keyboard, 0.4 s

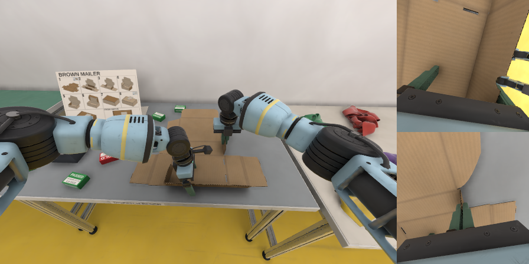R 120 456 445, 1 100 2, 100 -1 -2, 3. L -21 501 283, 21 98 -4, -2 -3 -100, 108. Base. Head 0 42. Camera 519, 0 67 74, 100 0 0

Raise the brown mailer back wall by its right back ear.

R> r4 s38 i6 L> z2
